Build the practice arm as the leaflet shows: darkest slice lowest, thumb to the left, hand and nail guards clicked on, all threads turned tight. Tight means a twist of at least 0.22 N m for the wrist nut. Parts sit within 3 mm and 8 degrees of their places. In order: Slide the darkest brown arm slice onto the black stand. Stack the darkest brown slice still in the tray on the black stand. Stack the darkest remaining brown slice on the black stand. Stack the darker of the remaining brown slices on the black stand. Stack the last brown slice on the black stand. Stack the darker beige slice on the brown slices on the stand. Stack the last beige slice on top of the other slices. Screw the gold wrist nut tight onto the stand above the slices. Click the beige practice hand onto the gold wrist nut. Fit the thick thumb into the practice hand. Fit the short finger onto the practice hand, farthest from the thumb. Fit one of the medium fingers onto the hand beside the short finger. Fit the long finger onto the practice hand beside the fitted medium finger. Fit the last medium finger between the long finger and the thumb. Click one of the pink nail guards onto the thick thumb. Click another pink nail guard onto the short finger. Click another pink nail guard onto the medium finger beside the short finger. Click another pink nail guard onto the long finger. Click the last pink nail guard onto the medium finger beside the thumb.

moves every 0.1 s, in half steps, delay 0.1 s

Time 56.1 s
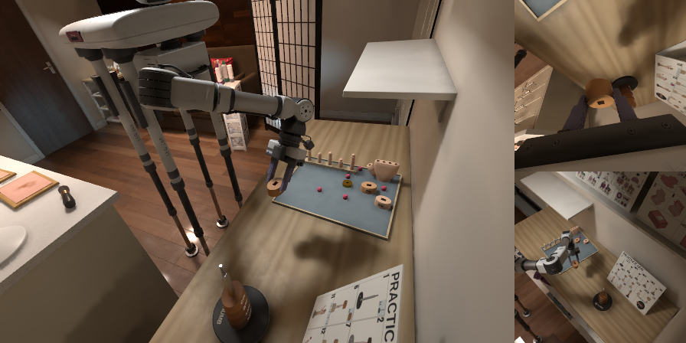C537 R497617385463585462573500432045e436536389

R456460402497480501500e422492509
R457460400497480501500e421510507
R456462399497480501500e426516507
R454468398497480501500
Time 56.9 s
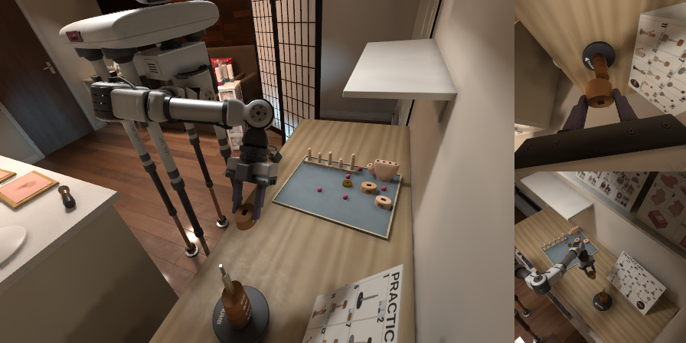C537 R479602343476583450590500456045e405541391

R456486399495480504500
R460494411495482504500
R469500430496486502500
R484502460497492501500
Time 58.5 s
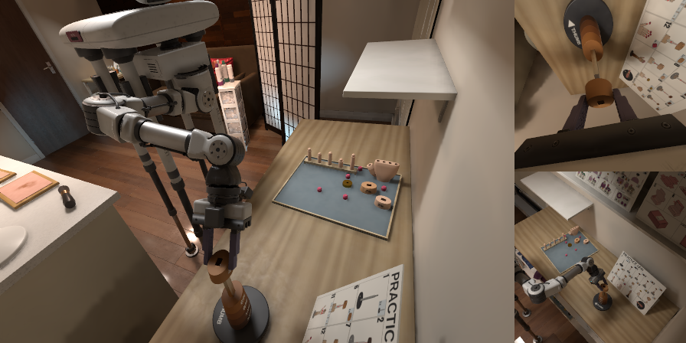C537 R467609318484580442596499473045e396548392

R500590500
R500588500e504550489
R500572500e502544492
R500552500
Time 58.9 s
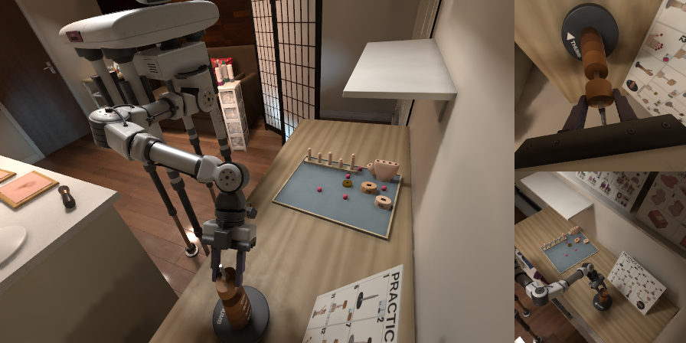C537 R468626318484580442596499473045e397557390

R500528500
hold
hold
R500504500502500501512
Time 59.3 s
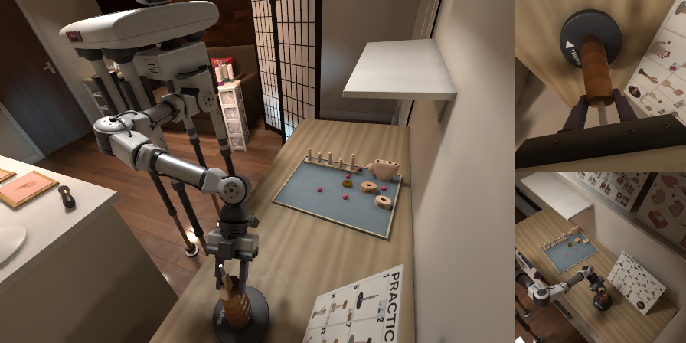C537 R468633318484580441596500473045e398561389

hold
hold
hold
hold
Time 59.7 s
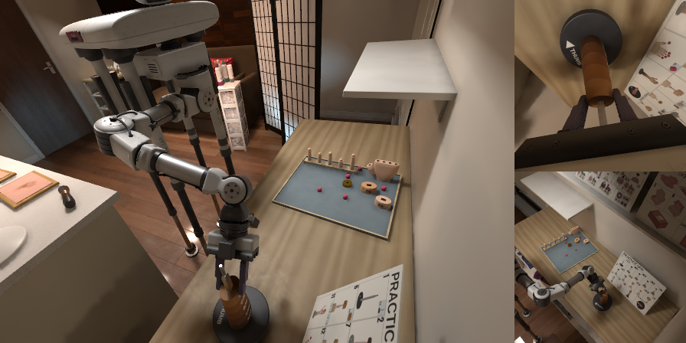C537 R468633318484580442596500473049e398561389

hold
hold
hold
R505474519
R513450540500498500503
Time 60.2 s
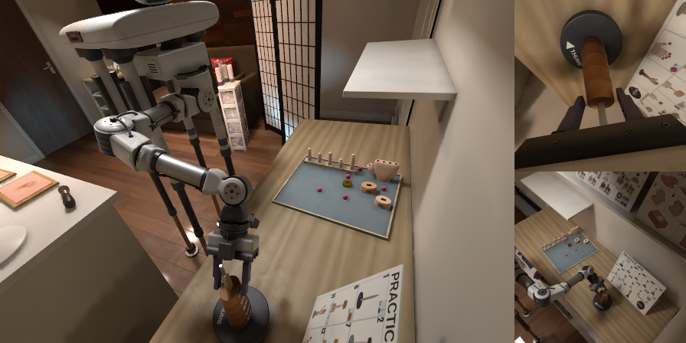C537 R468634318484580442596500473057e398561389

R533446562504488500500
R555462575511478502500
R571482580511474504500e519482495
R580496581511472504500e531496488
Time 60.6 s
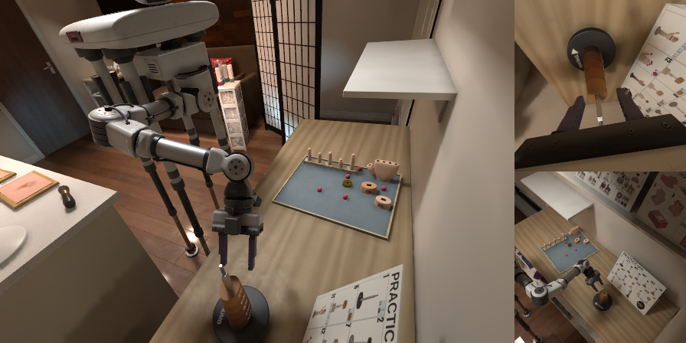C537 R474624330488582443598501481060e398554390

R584508578512472503500e537504485
R583514575511472502500e543508484
R584518574511472502500
R586520575509470501500
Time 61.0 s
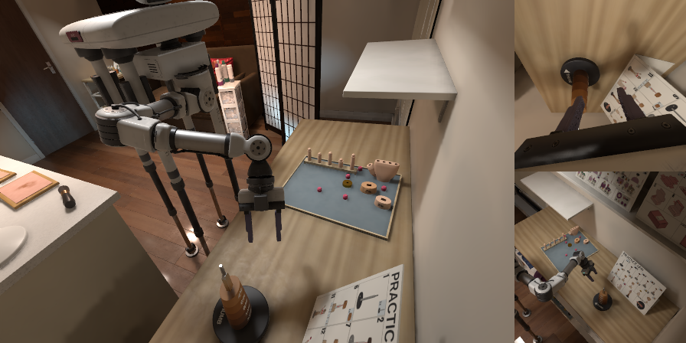C537 R491625346497586448600504502060e405554387

R587522573507470500500
R585524572506470501500
R586524570506470501500
R586526570505470499500e563526489
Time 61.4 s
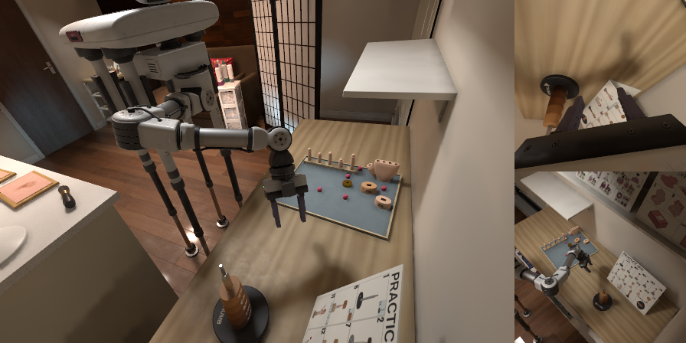C537 R509629361507588454597504523060e417556384

R586526570505470499500e562530490
R586528570505470499500
R586528570504470498500
R586528570502472497500
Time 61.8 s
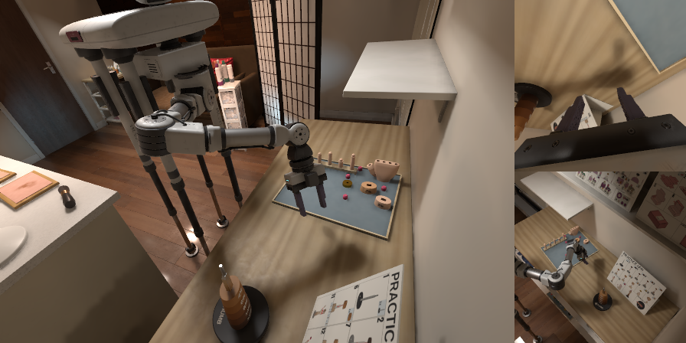C537 R527635376517590460590503544060e431562382

R586528570502472497500
R586528570502470497500
R584528569499470497500e573528511
R586528570499470495500e572532513
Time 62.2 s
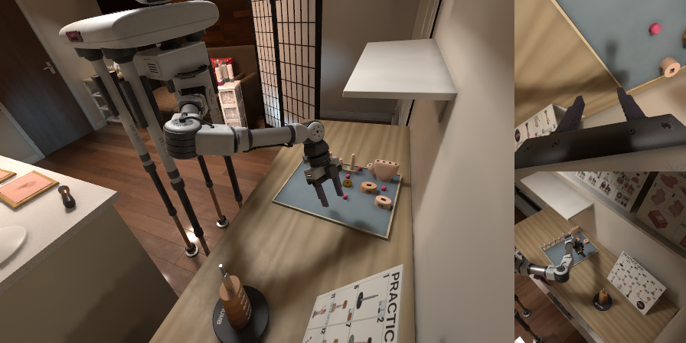C537 R545641391526590466579501562060e447566383

R586530570499470495500e572530515
R585528568499470495500
R584528569497470493500
R586526570497470493500
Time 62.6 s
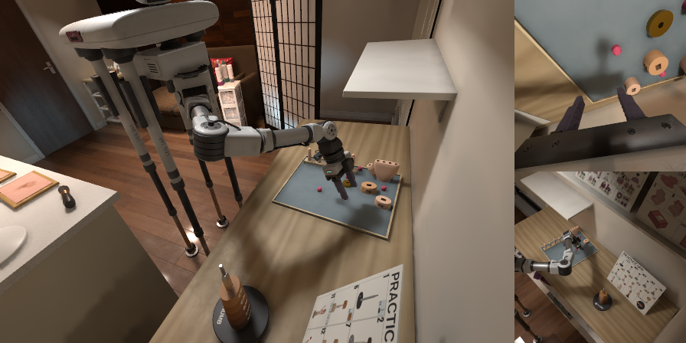C537 R563647406536589471563499577060e462572387

R585528572497470493500
R583526568495472492500
R572520559495476492500e558524535
R556514547496482495500e544520528
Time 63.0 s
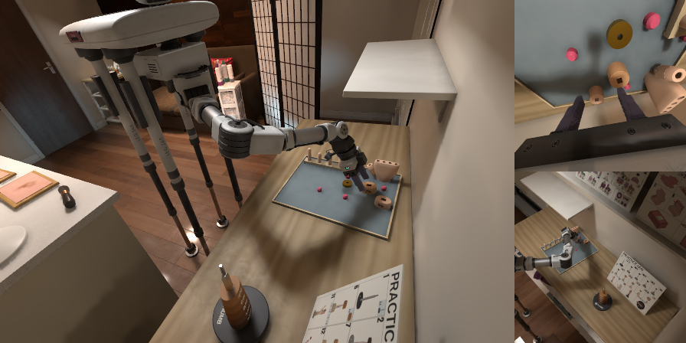C537 R581653420545586478546499589060e477576394

R532508528498490496500
R511502509499496497500
R500500500
hold
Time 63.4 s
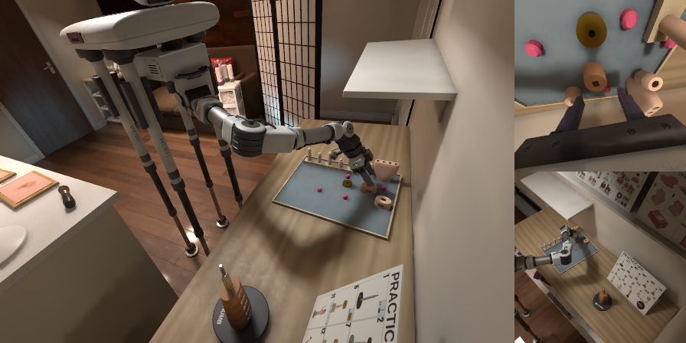C537 R589655427549585480538500593060e483579398

hold
R500500500
R496510500500498500500
R491528499500494500500
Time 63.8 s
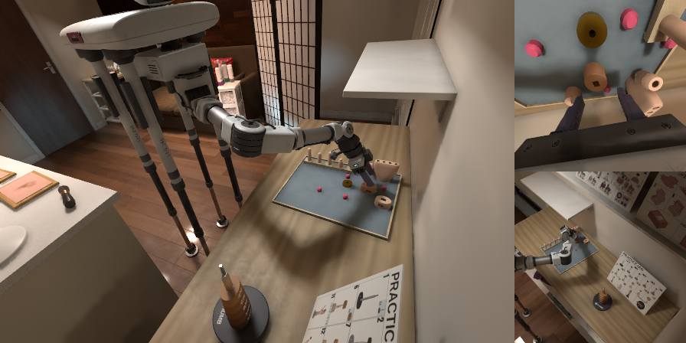C537 R589655427549585480537500593060e483579398

R489542498500494500500
R495544497
R498532499500498500500
R500516500
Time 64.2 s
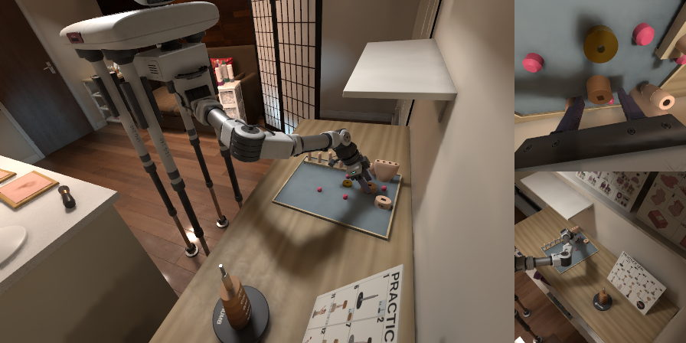C537 R587663427550585482534500594060e482583397

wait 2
R500500500500500500460
R500500500500500500460
R500500500500500500460
hold
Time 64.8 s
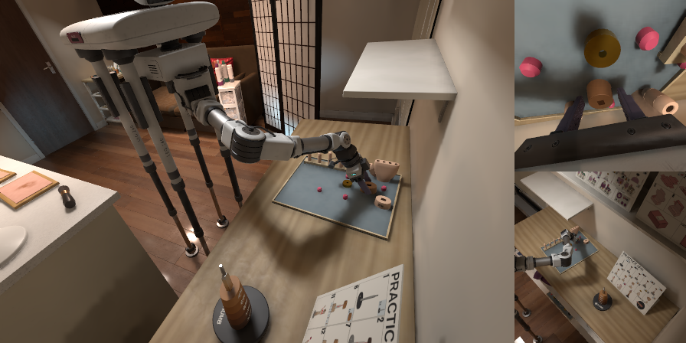C537 R587664427550585482534500594060e482584398

R500500500500500500460
R500500500500500500460
R500500500500500500490
R500500500500500500490
R500500500500500500490
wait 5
R491470495502506501500
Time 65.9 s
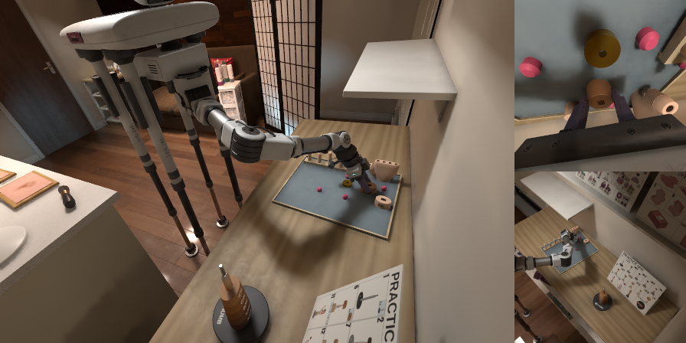C537 R587664427550585482534500594041e482584398

R479438488502512504500
R455422473504518505500
R434428463506524506500e448456466
R422434451508526507500e437460465
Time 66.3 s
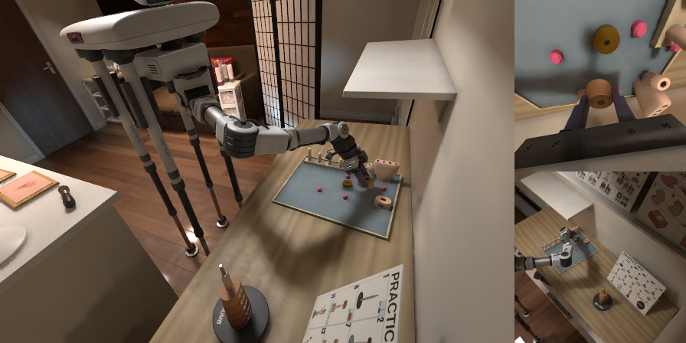C537 R581652423546586479543499590041e479577395

R417440448507526509500e432462466
R412446445505526508500
R410448444503528507500
R408454443503528507500
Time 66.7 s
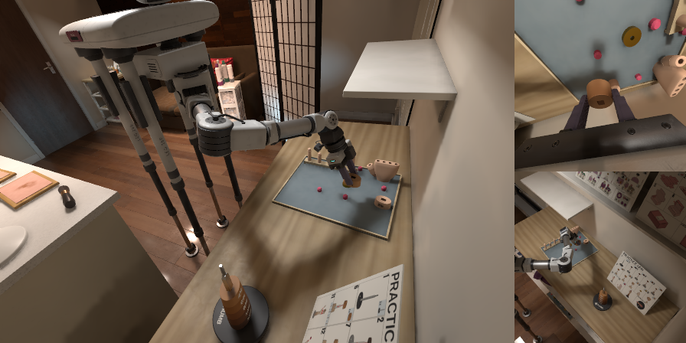C537 R563640412538589475559497580041e464569387

R409454441504528505500
R409456441502528504500e418472486
R409458438501528505500
R409458438501528505500
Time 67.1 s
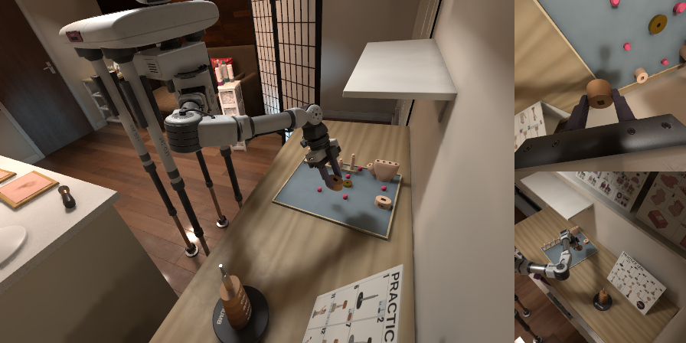C537 R544630400530591470574498567041e447562383

R407460437501528505500
R408460436500528504500
R408462436499528502500
R411462435499528502500e416478512
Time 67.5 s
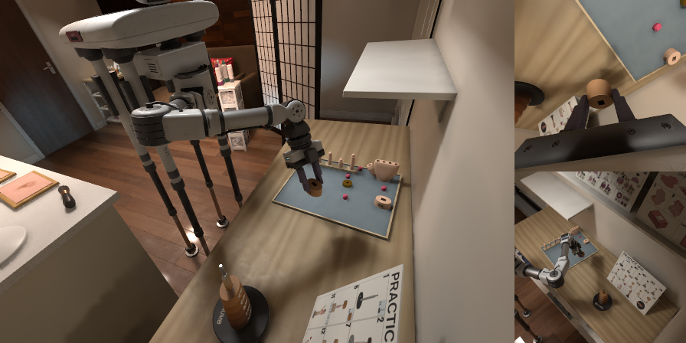C537 R525621386520592465586500550041e429555383

R411464435498528503500e421482515
R412464433498528503500
R413464431496526502500
R412464429496526502500
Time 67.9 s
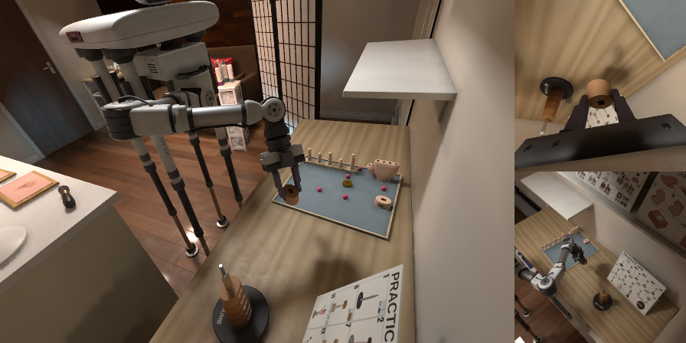C537 R507614373512591461595501532041e412550386

R412466429495528501500
R415468428496528500500
R416468426496528500500
R418468423493526500500
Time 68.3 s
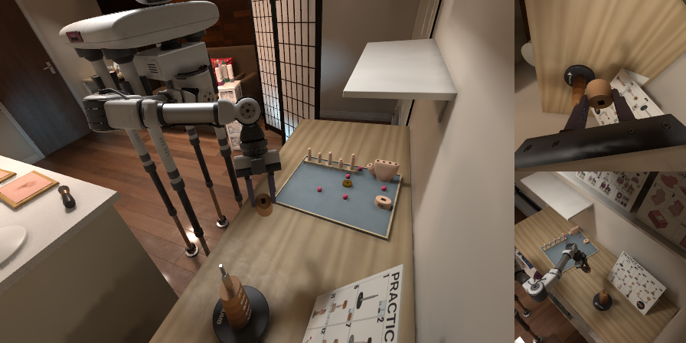C537 R488607358504590457599502513041e398546392

R420470419493526500500e462494521
R425472415493526500500e472498516
R430474411491526499500e482498510
R442478402491526499500
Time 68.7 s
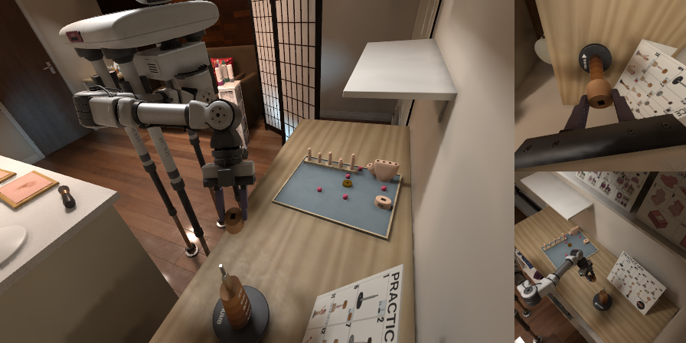C537 R472601340495588453600503494041e390544397

R457484400489526498500
R486496410491522499500
R510504429492518498500
R515504460494510499500
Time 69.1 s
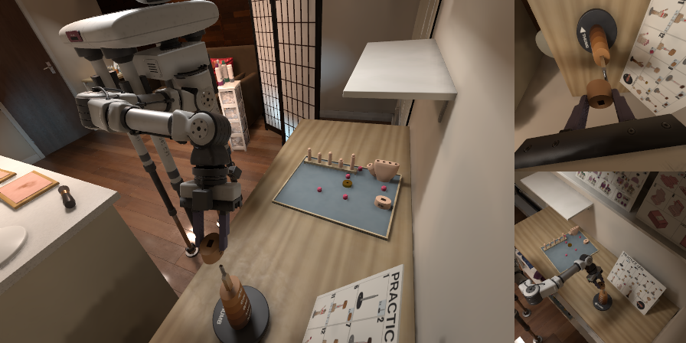C537 R465598321487585449597501477041e392545395

hold
R502500501
hold
hold
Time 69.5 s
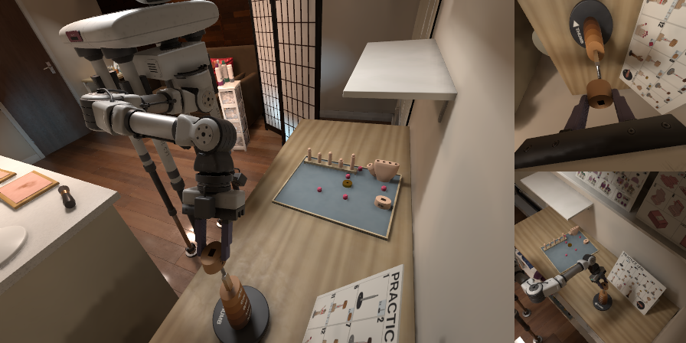C537 R466599318486584448597500474041e396545393

hold
R506514501502500501500
R510528503
R508532502
R503528502
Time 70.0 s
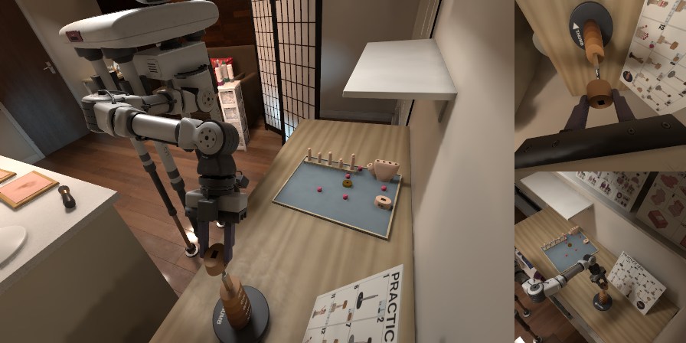C537 R467602318486585449596501474041e397547392

R502536501
R500552500
R500574500
R500586500e502548489
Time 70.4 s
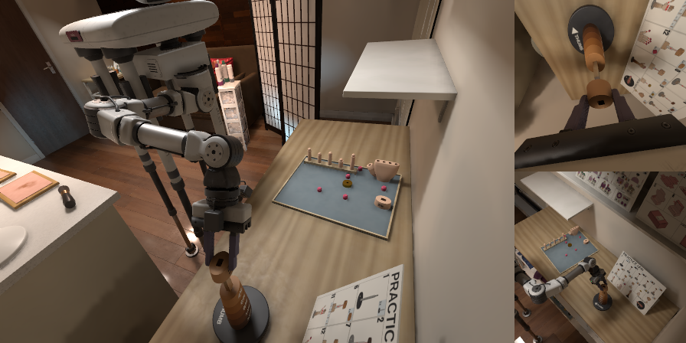C537 R468610318485585449597501474041e397550391

R500578500
R500558500
R499530502
hold
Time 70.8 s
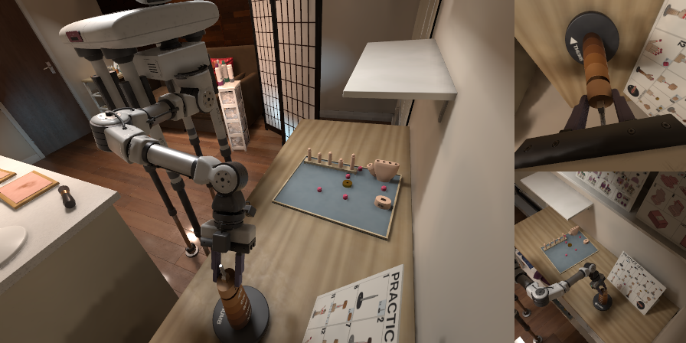C537 R468625318485584449597501474041e397559390

hold
R500504500
R500504500502502501512
hold
hold
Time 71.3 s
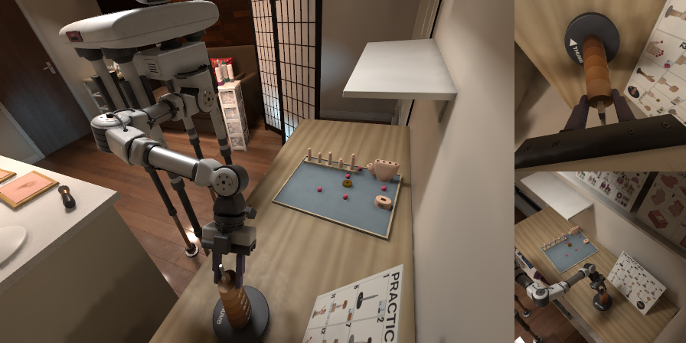C537 R468626318485584448596501474041e397559389

hold
hold
hold
hold
R506472517500498500500
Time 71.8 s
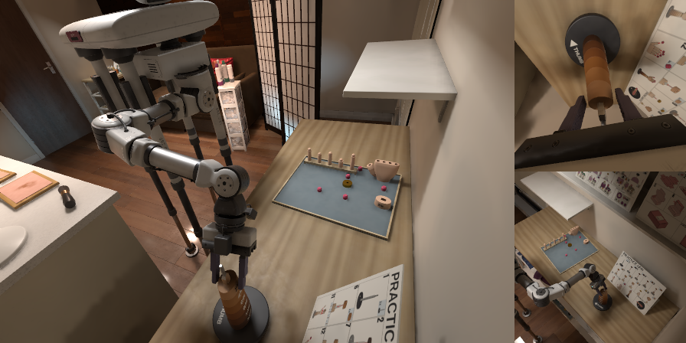C537 R468627318485585449596501473053e398559389

R515446537501496498503
R541444557501488498500
R564464569504482498500
R584488574504478498500e524496491
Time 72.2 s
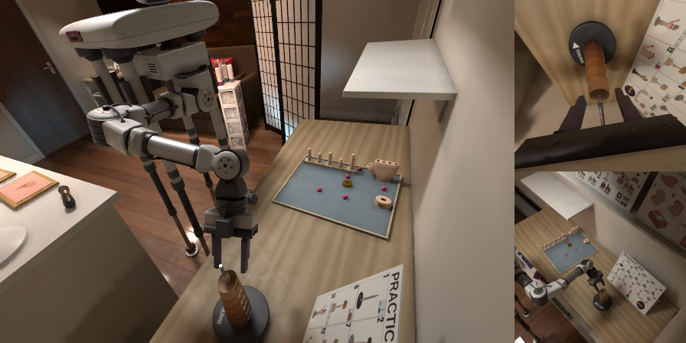C537 R471618325488585448597500477053e397554391

R591506571504476498500
R594518568501474498500
R596522565501476498500
R596526565501476498500
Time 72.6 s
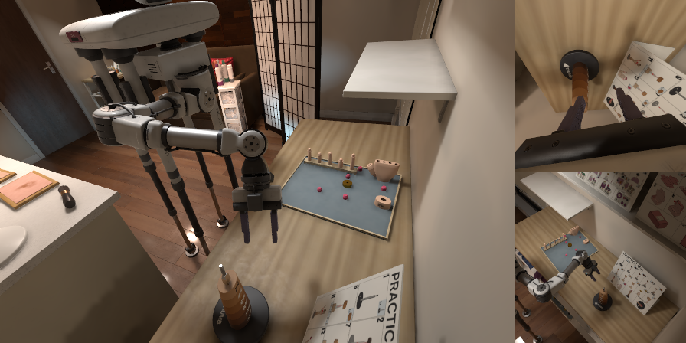C537 R490618340498586449600499494056e403554388

R596530562502476497500
R596532562500476496500e560528482
R596532562498476496500e563528484
R596534562498474496500e568528487
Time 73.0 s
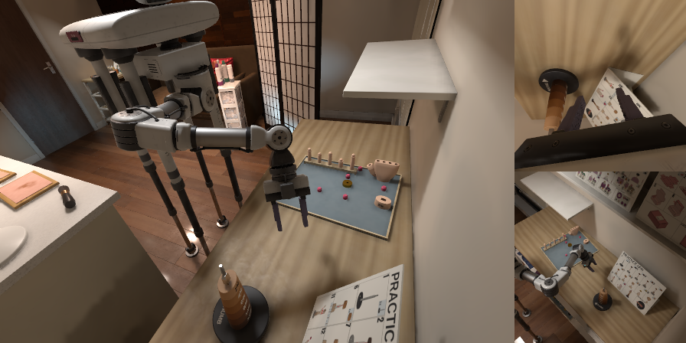C537 R510624353508586450599497511056e416558384

R595534559498474496500
R595534559497476498500
R595536559497476498500
R595534559495476497500
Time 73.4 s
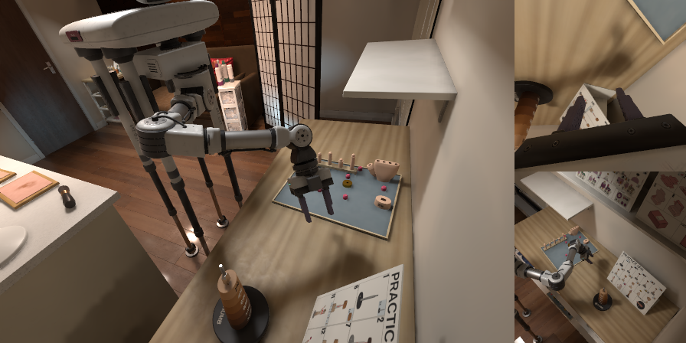C537 R530631366519585450596496529056e431563382

R593536558495476497500e574534505
R595534559493476496500
R595536559493476496500
R595536559493476496500
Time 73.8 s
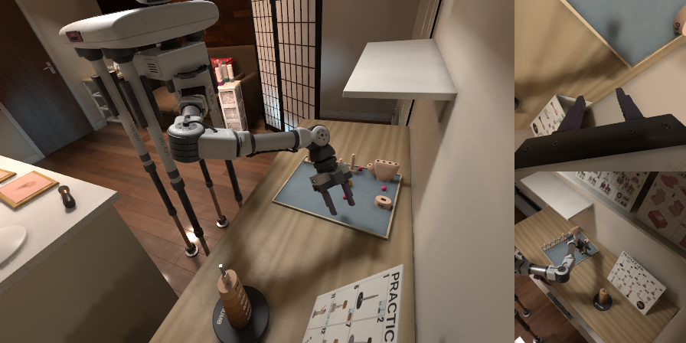C537 R550639378529582451589496545056e448569383

R595536559493478496500
R595534559491478495500
R595532559491478495500
R595532559490478497500
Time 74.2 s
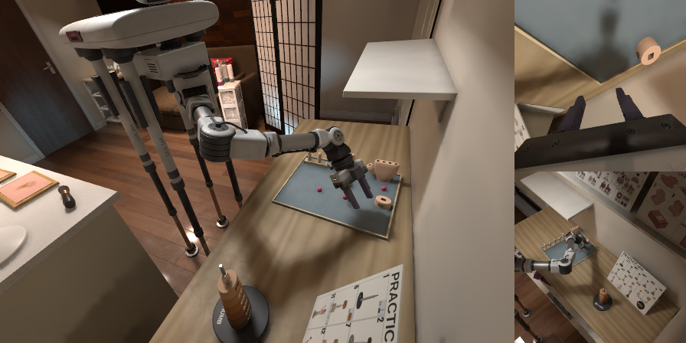C537 R570647391539579452580496559056e466574388

R593530558489478496500e577530544
R580526553490480497500e564526541
R563518542493484496500e548520533
R537508524e524514519
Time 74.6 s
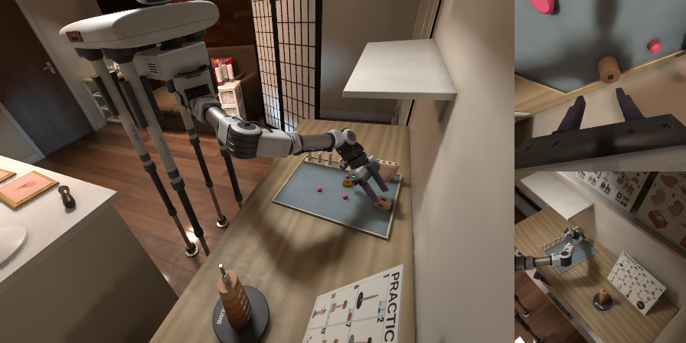C537 R589653403548575454570499571056e482580397

R512502507498496499500e506508506
Re498500499
hold
R500504500
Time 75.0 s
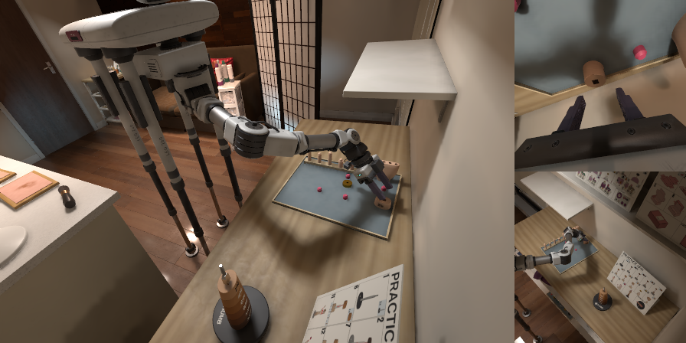C537 R594654406550573454567500574056e485581399

R496520500
R491538499500502500500
R494548499
R498542499
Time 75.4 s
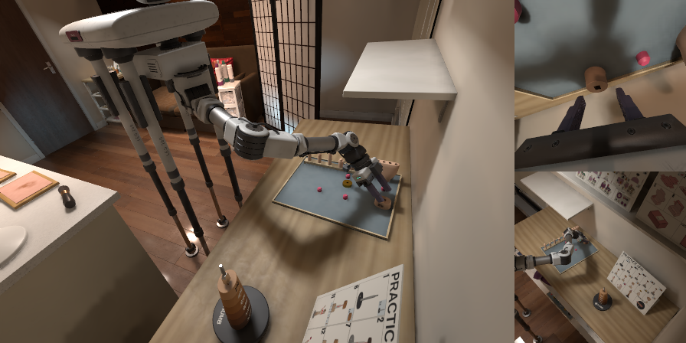C537 R593658406550573454567500574056e485583400

R500526500
hold
R500500500
R500500500500500500460
